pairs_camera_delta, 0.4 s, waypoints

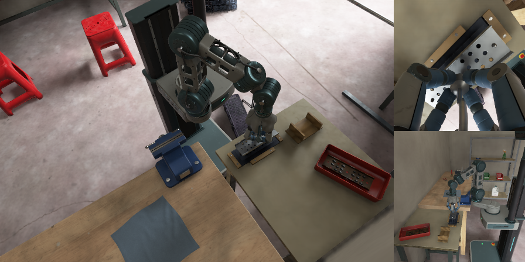R 241 15 1025, 10 52 85, -52 -71 49, 22, tips 0 -20 156, 20 0 157, 0 21 157, -21 0 157. Base. Camera 1874, -10 -52 -85

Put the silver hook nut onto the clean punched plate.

position x=+0 y=+4 z=+4 rotation rx=+0.1 ry=+0.0 rz=+0.0 grip=-15 thumb thumb_x=+0 thumb_y=+14 thumb_z=-7 index index_x=-23 index_y=+0 index_z=-13 middle middle_x=+0 middle_y=-24 middle_z=-13 ring ring_x=+23 ring_y=+0 ring_z=-13
